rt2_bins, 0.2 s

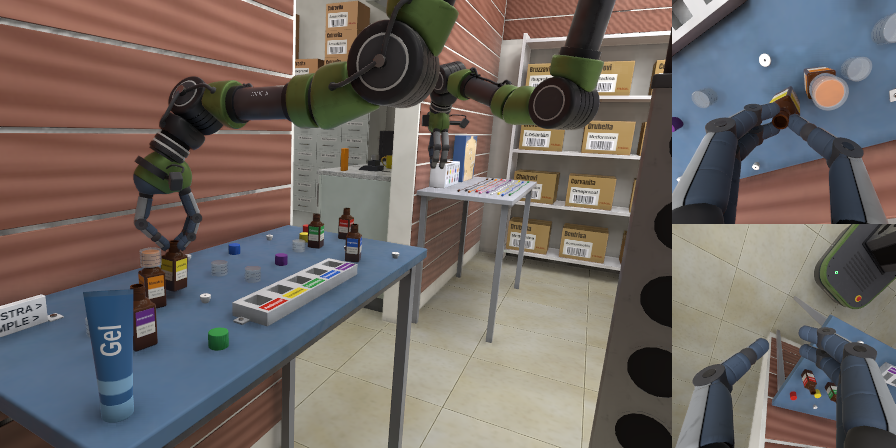R 501 -374 998, -5 5 -100, -70 71 7, 33, tips 0 -25 146, 12 24 146, -12 24 146. L 553 405 886, -2 -8 -100, 31 95 -8, 7, tips 0 12 144, 12 -13 146, -12 -11 145. Base. Camera -155 765 1091, 66 -72 -22, -73 -68 4

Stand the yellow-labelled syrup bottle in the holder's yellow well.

0 128 128 128 128 128 128 188 128 128 128 128 128 128 128 128 128 105 110 135 128 128 128 255 128 128 127 128 128 127 128 128 128 128 128 128
